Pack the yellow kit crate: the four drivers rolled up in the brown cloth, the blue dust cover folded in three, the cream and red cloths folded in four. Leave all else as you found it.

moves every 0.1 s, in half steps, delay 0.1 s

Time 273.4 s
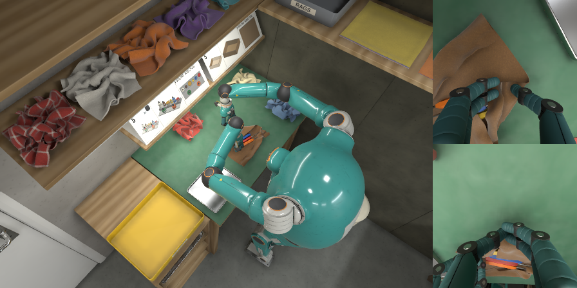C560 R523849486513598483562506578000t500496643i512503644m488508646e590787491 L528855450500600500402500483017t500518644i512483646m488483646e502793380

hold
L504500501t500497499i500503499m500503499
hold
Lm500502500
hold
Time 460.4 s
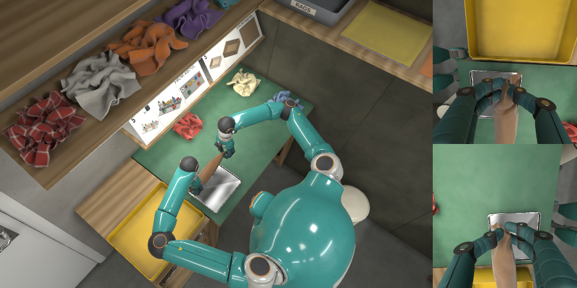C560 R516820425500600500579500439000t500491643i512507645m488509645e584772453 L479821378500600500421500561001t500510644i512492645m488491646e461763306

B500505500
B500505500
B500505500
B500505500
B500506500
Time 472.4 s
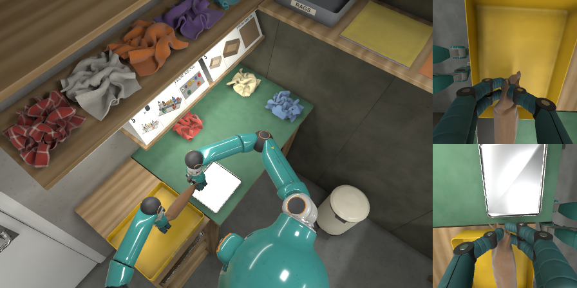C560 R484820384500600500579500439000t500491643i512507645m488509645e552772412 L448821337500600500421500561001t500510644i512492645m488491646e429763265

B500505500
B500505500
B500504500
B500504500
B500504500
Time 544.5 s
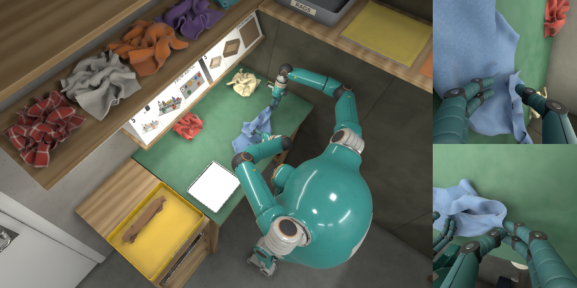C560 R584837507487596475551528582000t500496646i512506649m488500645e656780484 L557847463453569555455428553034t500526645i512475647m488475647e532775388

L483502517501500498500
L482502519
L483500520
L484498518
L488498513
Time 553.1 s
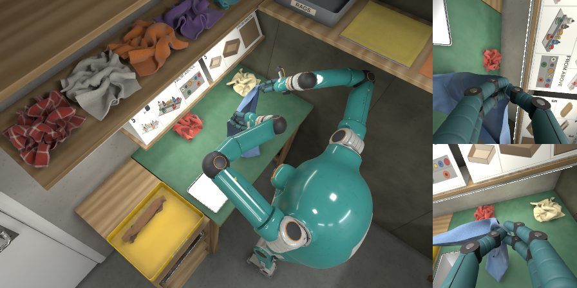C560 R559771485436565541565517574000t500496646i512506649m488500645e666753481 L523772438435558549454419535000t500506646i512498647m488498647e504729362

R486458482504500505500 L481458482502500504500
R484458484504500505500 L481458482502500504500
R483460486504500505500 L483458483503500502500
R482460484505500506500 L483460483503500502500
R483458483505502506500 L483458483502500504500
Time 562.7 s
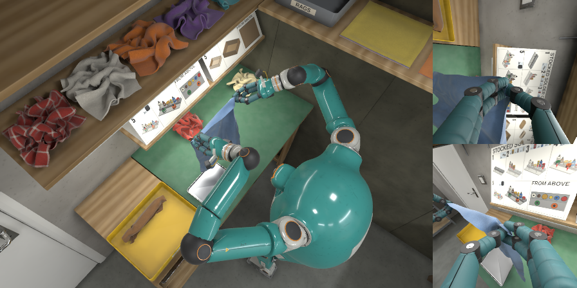C560 R526737440412547493502519598000t500496646i512506649m488500645e620755486 L488737390430547554463412529000t500506646i512498647m488498647e492723295

hold
hold
hold
hold
B500502500
B500505500
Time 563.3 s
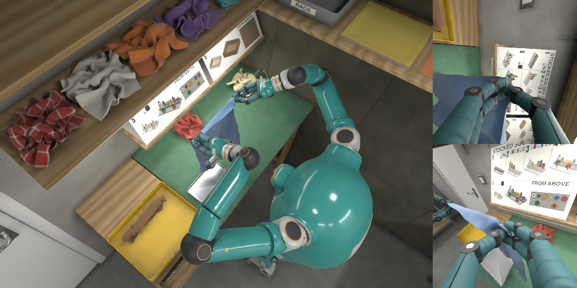C560 R526737440412547493502519598000t500496646i512506649m488500645e620755486 L488737390430547554463412529000t500506646i512498647m488498647e492723295

B500508500
B500511500
B500515500
B500518500
B500521500
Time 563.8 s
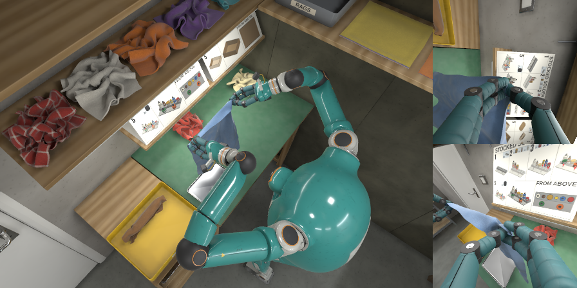C560 R523737436412547493502519598000t500496646i512506649m488500645e617755482 L484737386430547554463412529000t500506646i512498647m488498647e489723292

B500524500
B500527500
B500529500
B500531500
B500533500
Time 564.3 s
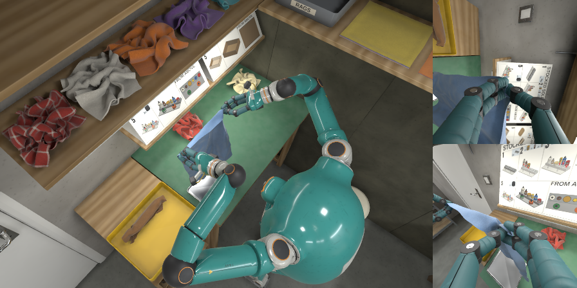C560 R514737424412547493502519598000t500496646i512506649m488500645e608755471 L475737374430547554463412529000t500506646i512498647m488498647e480723281

B500534500
B500536500
B500537500
B500538500
B500539500
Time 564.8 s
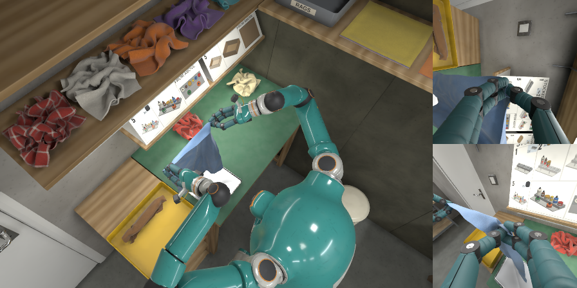C560 R502737409412547493502519598000t500496646i512506649m488500645e597755456 L463737359430547554463412529000t500506646i512498647m488498647e469723266

B500539500
B500539500
B500538500
B500538500
B500537500
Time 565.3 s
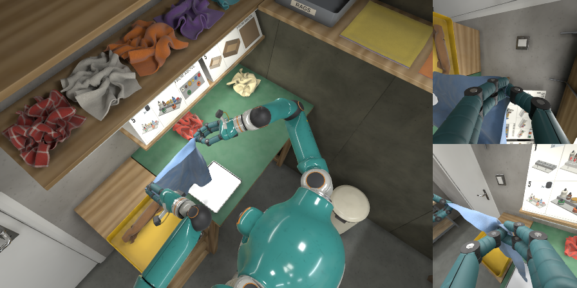C560 R489737392412547493502519598000t500496646i512506649m488500645e583755440 L450737342430547554463412529000t500506646i512498647m488498647e456723249

B500536500
B500534500
B500532500
B500530500
B500528500
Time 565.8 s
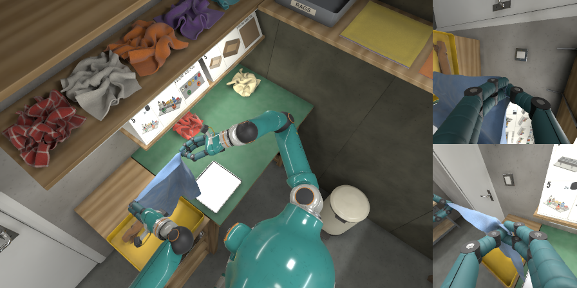C560 R477737377412547493502519598000t500496646i512506649m488500645e572755424 L439737327430547554463412529000t500506646i512498647m488498647e444723234

B500526500
B500523500
B500520500
B500517500
B500513500
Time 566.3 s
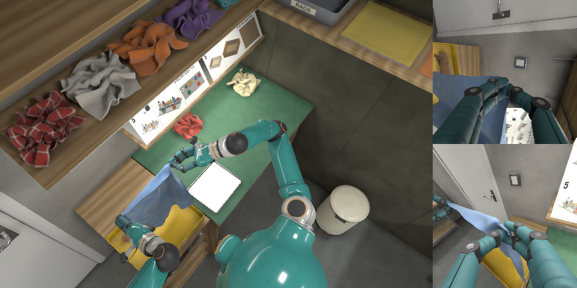C560 R469737367412547493502519598000t500496646i512506649m488500645e563755414 L431737317430547554463412529000t500506646i512498647m488498647e436723223

B500510500
B500507500
B500504499
hold
hold
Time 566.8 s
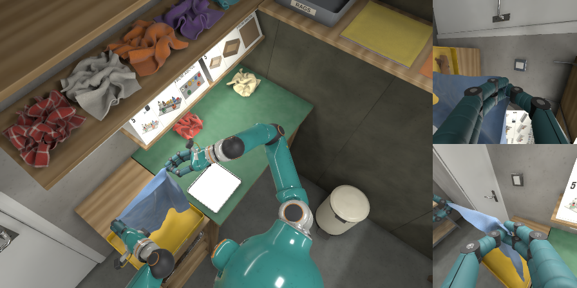C560 R467737364412547493502519598000t500496646i512506649m488500645e560755410 L428737314430547554463412529000t500506646i512498647m488498647e432723219

hold
hold
hold
hold
hold
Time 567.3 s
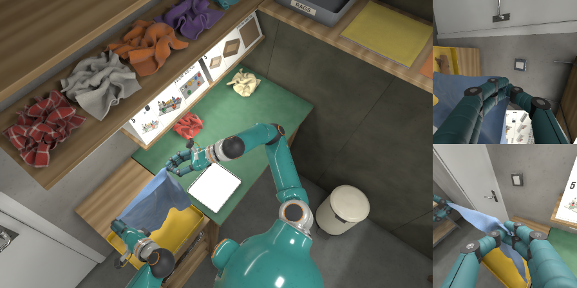C560 R467737364412547493502519598000t500496646i512506649m488500645e560755410 L428737314430547554463412529000t500506646i512498647m488498647e432723219

hold
hold
hold
hold
hold
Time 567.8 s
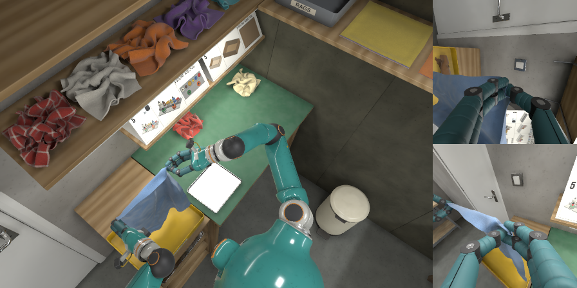C560 R467737364412547493502519598000t500496646i512506649m488500645e560755410 L428737314430547554463412529000t500506646i512498647m488498647e432723219

hold
hold
hold
R501500496500496500500 L501500496498500496500
R503500492500492500500 L503500490493500493500
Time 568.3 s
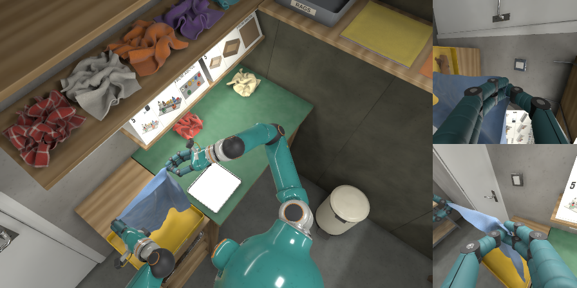C560 R467737364412547493502519598000t500496646i512506649m488500645e560755410 L429737314430547554462412529000t500506646i512498647m488498647e432723219

R504502488499488502500 L504500484491500489500
R503502485499484502500 L507500480489500485500
R504504484502480501500 L508502479486500482500
R506506485500480503500 L508504479486500482500
R508508486499480502500 L507506480486500482500
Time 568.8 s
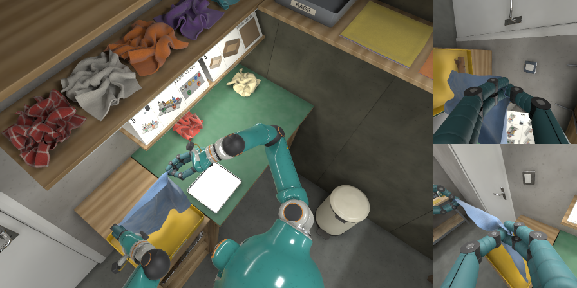C560 R468738360414546480488519597000t500496645i512506649m488500645e561758410 L430738309437561548451421538000t500506646i512498647m488498647e433722217

R509508487499478502500 L508506481484500481500
R511508488499480502500 L512508484485500479500
R511510491499480502500 L513510485486500482500
R511512491502482501500 L512512487487500483500
R511516491500484500500 L512512487489500485500
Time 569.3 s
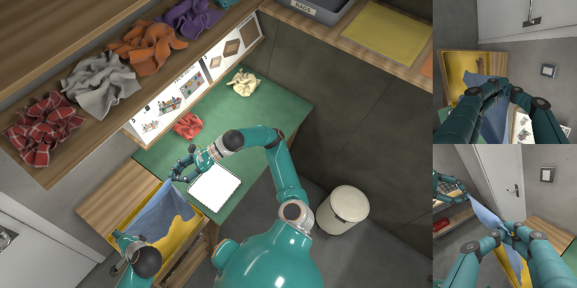C560 R471740356418545464469520593000t500496645i512506649m488500645e562764410 L434740304449577539439436547000t500506646i512498647m488498647e434721218

R513516492499484502500 L513514489489500487500
R512516494499484502500 L513516489491500489500
R512518494499486502500 L511518491491500489500
R509518494499488502500 L509518491491500489500
R508516496500490500500 L507516493493500490500
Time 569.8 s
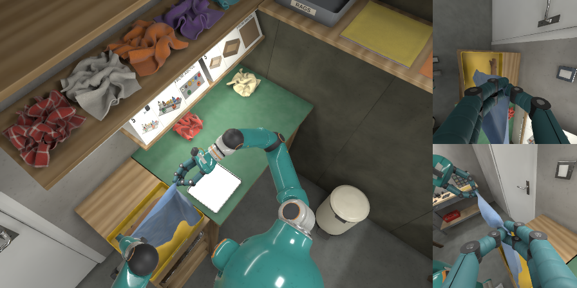C560 R474745354424543452456520588000t500496645i512506649m488500645e564771410 L437745301459586532432448552000t500506646i512498647m488498647e433722218

R505512496500492500500 L506512495493500493500
hold
R500502500500498500500
hold
hold
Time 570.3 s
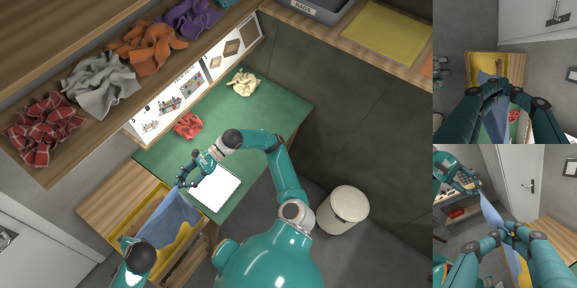C560 R475747353426543449452519586000t500496645i512506649m488500645e564774410 L438747300463588528430453554000t500506646i512498647m488498647e433722219

hold
hold
hold
hold
hold
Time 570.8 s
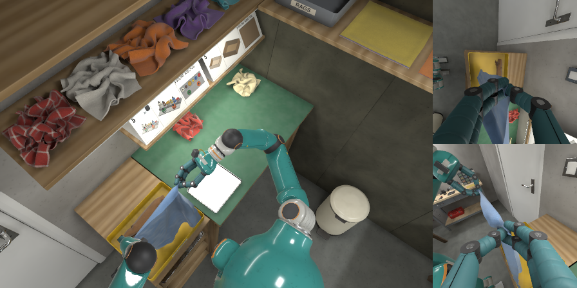C560 R475747353426543449452519586000t500496645i512506649m488500645e564774410 L438747300463588528430453554000t500506646i512498647m488498647e433722219

hold
hold
hold
hold
hold
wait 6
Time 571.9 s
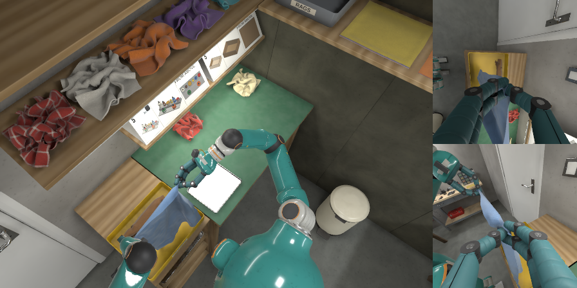C560 R475747353426543449452519586000t500496645i512506649m488500645e564774410 L438747300463588528430453554000t500506646i512498647m488498647e433722219

hold
R500506500 L500506500
R500514500 L501514498
R500522500 L501524498
R499528502 L501528498e499506487
R499532502 L500530500503500500500e502506484
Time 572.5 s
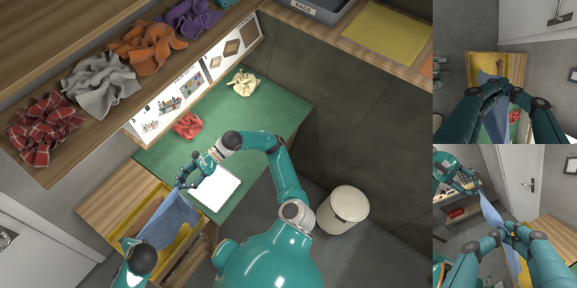C560 R475751353426543449452519586000t500496645i512506649m488500645e565776410 L438751300463588528430453554000t500506646i512498647m488498647e433723219

R498530503 L500528500
R495528504 L497528500500500500500
R490530507 L494530505497500498500
R486522512 L487522511
R482518514 L481516513500500497500
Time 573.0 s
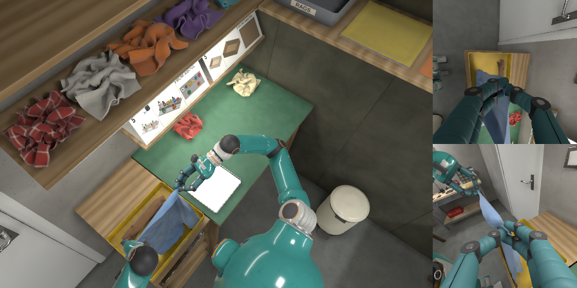C560 R474758354426543449452519585000t500496645i512506649m488500645e568782408 L437758300463589528430454554000t500506646i512498647m488498647e432725217

R479514515 L478512516500500497500
R478510516501502498500 L477510518
R480508518 L477510518498500499500
R478508516500500500500 L477508518
R478510516 L477508518
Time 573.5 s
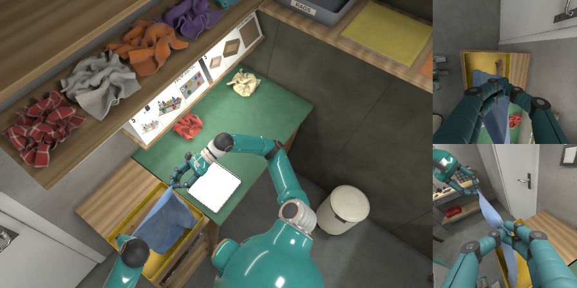C560 R468762359426544449453519586000t500496645i512506649m488500645e566783408 L431762305465590527429456555000t500506646i512498647m488498647e430728220

R480510518 L477510518498500499500
R481510516 L477510518
R479510515 L477510518
R478510516 L477510518501500498500
R478512516500502500500 L477510518500500497500
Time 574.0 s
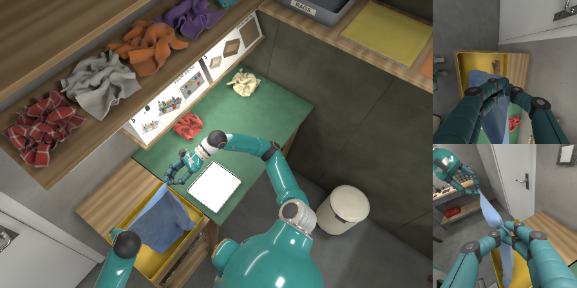C560 R462764363426544449452520586000t500496645i512506649m488500645e563785407 L425764310466590527429457555000t500506646i512498647m488498647e429730224

R479512515501504498500 L477512518
R481512516504506495500 L478514516498500499500
R482512514504506495500 L478514516497500498500
R481514513504506495500 L478514516497500498500
R481516513502506494500 L478514516498500496500
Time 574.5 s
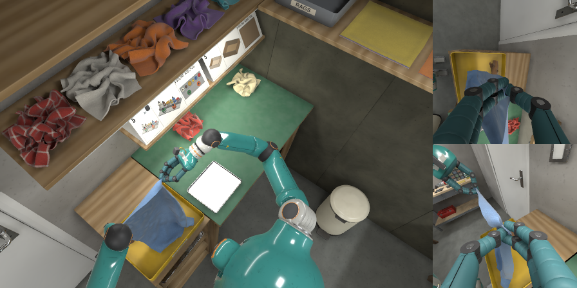C560 R457768368425547453456519588000t500496645i512506649m488500645e560784406 L419768315468592525428460556000t500506646i512498647m488498647e427732228

R479514515502506494500 L478514516
R479514515504506495500 L478514516498500499500
R482514514504506495500 L478514516497500498500
R482514514504506495500 L480514518498500496500e497502518
R481516513502506494500 L481516516e497502515
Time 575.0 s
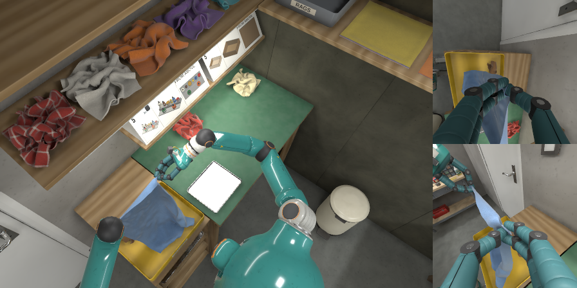C560 R452772372426552458462519591000t500496645i512506649m488500645e557783406 L413772319471593523426463557000t500506646i512498647m488498647e426735233

R481516513502506494500 L479516515500500497500e497506515
R483514513504506495500 L479514515498500496500
R483516513504506495500 L481516516497500498500
R483520513502506494500 L481522516497500498500
R482518514502504494500 L480518518498500496500
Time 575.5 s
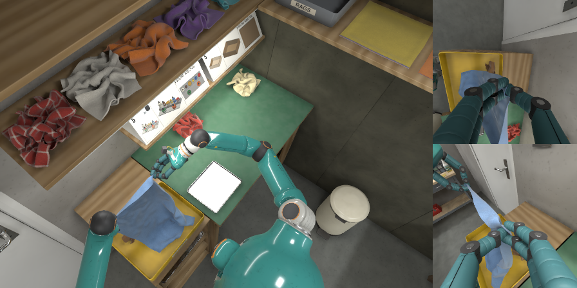C560 R447777376426557463468519593000t500496645i512506649m488500645e553782406 L408777323474594521425467558000t500506646i512499647m488498647e425736238

R483518513502504494500 L479518515498500496500
R483518513504504495500 L481520513497500498500
R482520512504506495500 L481520513497500498500
R485520511502506494500 L482520514498500496500
R486520509502504494500 L482520514498500496500
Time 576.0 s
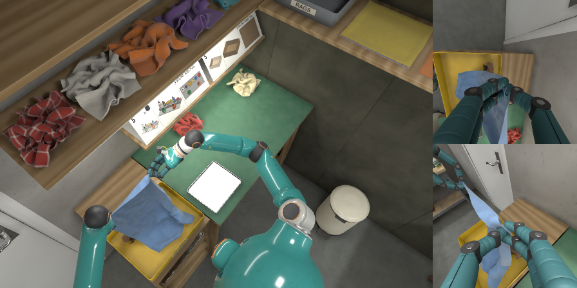C560 R442782379428562468473518595000t500496645i512506649m488500645e550781405 L403782327477596518424471559000t500506646i512499647m488498647e424739243

R489516509502504497500 L486516512497500498500
R491512506502504497500 L491512509
R495506504 L496506502498500499500
hold
L500500500
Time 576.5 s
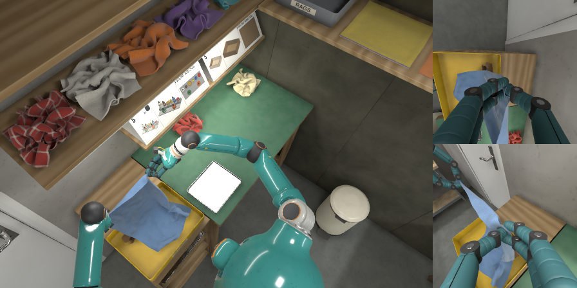C560 R440785381429564471477518596000t500496645i512506649m488500645e547781404 L400785329479597516424474559000t500506646i512499647m488498647e424741248

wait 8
L498500499
L497500498
L496500495
L496500495
L496500495
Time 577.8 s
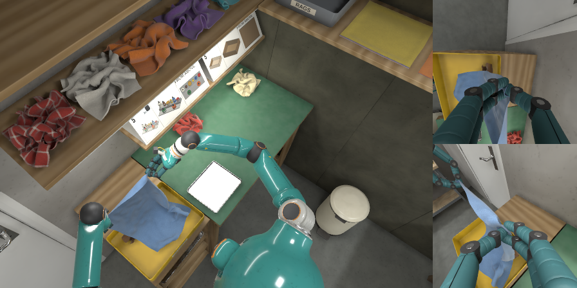C560 R440785381429564471477518596000t500496645i512506649m488500645e547781404 L399785329479597516424474559000t500506646i512499647m488498647e424741247

L496500495
L496500495
L496500495
L495500494
L495500494
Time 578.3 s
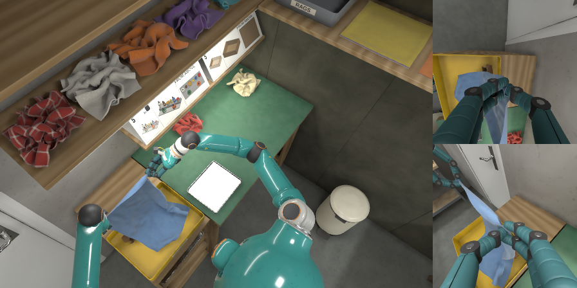C560 R440785381429564471477518596000t500496645i512506649m488500645e547781404 L399785328479597516424474559000t500506646i512499647m488498647e424741246

L496500495
R500500500 L500500500
hold
hold
hold
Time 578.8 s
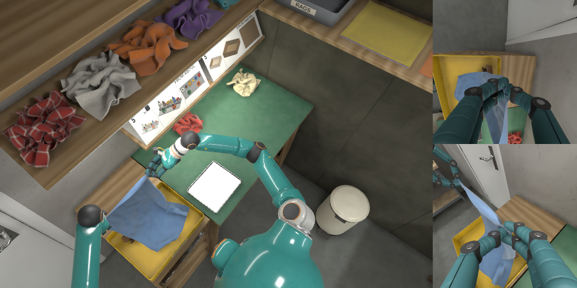C560 R439785381429564471476518596000t500496645i512506649m488500645e547781404 L398785327480597516424474559000t500506646i512499647m488498647e424741246

hold
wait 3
R504496498 L504494498
R508490496499498502500 L506490495
R512484494 L511482491502500501500
R514484491499498502500 L515480489
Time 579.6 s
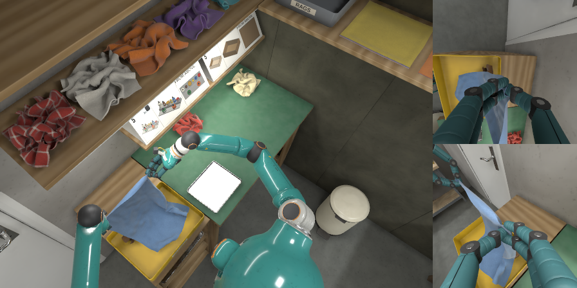C560 R440784380429564470476518595000t500496645i512506649m488500645e548781404 L399784327479597516424474559000t500506646i512499647m488498647e424741245

R515480489499498504500 L517476487502500501500
R516482492 L515478489502500501500
R516480492499498502500 L517476490502500501500
R515480489498496503500 L518476488500500503500
R515480489 L517476487
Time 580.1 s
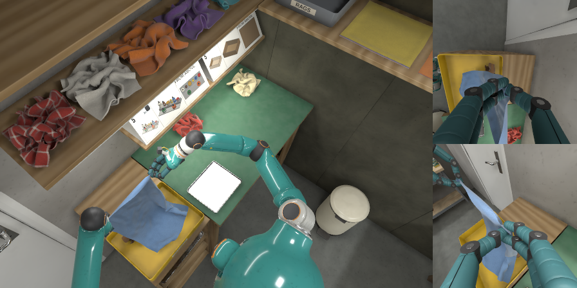C560 R444780378428562469474518595000t500496645i512506649m488500645e550780405 L403778324478596518424472559000t500506646i512499647m488498647e425738241

R517482490499498502500 L515478489502500501500
R515480489498496503500 L515478489502500501500
R515482489 L517478487
R515482489500498503500 L518478488500500503500
R517480490499498504500 L518478488
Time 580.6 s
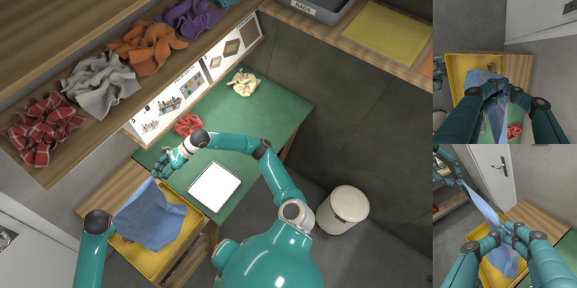C560 R448774374428560466471519594000t500496645i512506649m488500645e553779406 L408772321476595519425470558000t500506646i512499647m488498647e425735238

R517482490498498503500 L517478487502500501500
R515484489498496503500 L517478487502500501500
R515482489 L517478487502500501500
R517482490499498502500 L517478487502500501500
R517482490498498503500 L518478488500500503500
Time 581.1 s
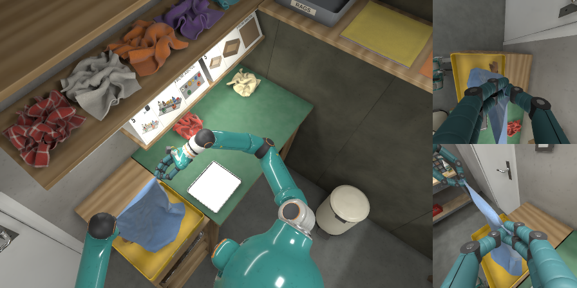C560 R453769371427557463468519593000t500496645i512506649m488500645e555778407 L412765318474594520425467558000t500506646i512499647m488498647e426732234

R517484490498496503500 L518478488500500503500
R517482490498496503500 L518478488502500501500
R517482487498496503500 L517480487502500501500
R517482487498496503500 L517480487502500501500
R517482490499496504500 L518478486502500501500
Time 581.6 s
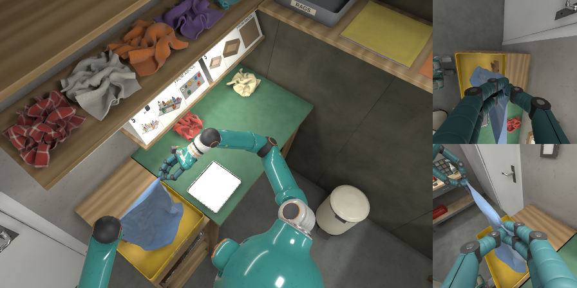C560 R457765368426554460465519592000t500496645i512506649m488500645e558777408 L417760314472594522426465557000t500506646i512499647m488498647e428729231

R517482490499496504500 L519478487500500503500
R518484488498496503500 L518480488500500503500
R517484490498496503500 L517480487
R515482489498496503500 L518480486502500501500
R517482487498496503500 L518480486
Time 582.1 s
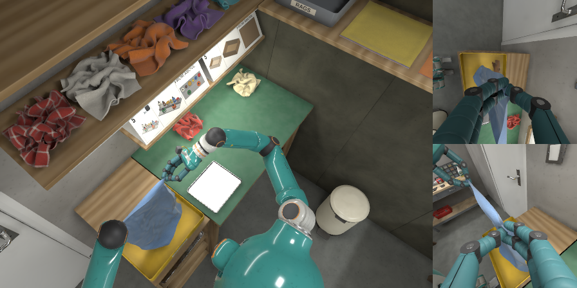C560 R462760365426551457461519590000t500496645i512506649m488500645e560777409 L422754311471593523427463557000t500506646i512499647m488498647e429727229

R518484488498496503500 L519480487502500501500
R518484488498494503500 L519480487500500503500
R518484488496494505500 L519480487500500503500
R518484488498496506500 L518480486502500501500
R518484488499496504500 L518480486503500502500
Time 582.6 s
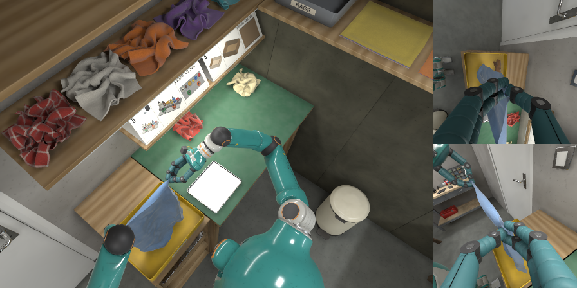C560 R466755361426547453456520588000t500496645i512506649m488500645e562777409 L427748307469592524428461557000t500506646i512499647m488498647e431724226

R518482488498496503500 L519480487
R517484490498496503500 L519482487
R514488491498496503500 L515486489500500503500
R510490493 L510490493
L504494495
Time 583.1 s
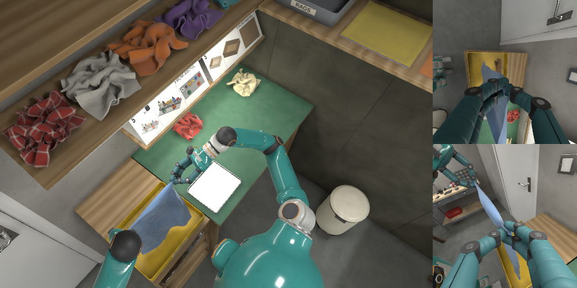C560 R471751358426544449453519586000t500496645i512506649m488500645e564777409 L432743304467591526428458556000t500506646i512499647m488498647e432722224

hold
L500500500
R502500501
R502500501
hold
